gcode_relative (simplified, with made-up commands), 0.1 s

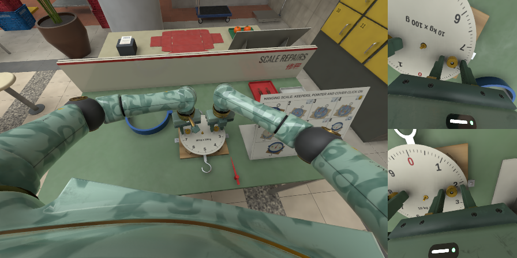R 481 -37 65, 0 -1 -100, 36 -93 0, 38. L 446 96 66, 0 -1 -100, -38 93 -1, 38. Base. Head 9 58. Camera 111 11 632, 52 9 -85, 16 -99 0

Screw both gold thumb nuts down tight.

T1 G91 G1 X-0.5 Y-0.4 Z-0.3 A0.5 B-0.1 C12.8 S38.2
T2 G91 G1 X-0.1 Y0.1 Z-0.6 A0.0 B0.0 C13.0 S38.2
